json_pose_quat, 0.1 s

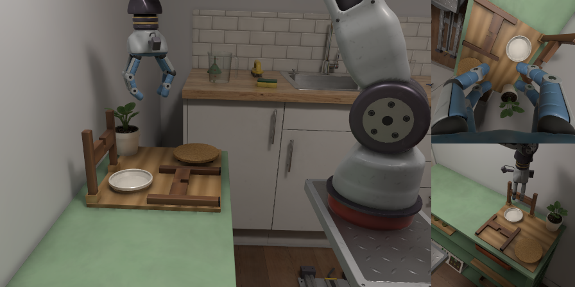R 763 -250 253, -3 1 -100, 89 45 -2, 45, tips 18 -31 146, 18 31 147, -18 31 147, -18 -31 147. Camera 599 613 451, 0 -93 -36, -100 -1 3
{"arm": {"position": [0.763, -0.250, 0.253], "rotation": [0.017, -0.522, -0.853, 0.002], "gripper": 0.045, "thumb": [0.018, -0.031, 0.146], "index": [0.018, 0.031, 0.147], "middle": [-0.018, 0.031, 0.147], "ring": [-0.018, -0.031, 0.147]}}

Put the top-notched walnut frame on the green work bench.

{"arm": {"position": [0.798, -0.237, 0.245], "rotation": [0.007, -0.584, -0.812, 0.001], "gripper": 0.046, "index": [0.018, 0.031, 0.146], "middle": [-0.018, 0.031, 0.146], "ring": [-0.018, -0.031, 0.146]}}
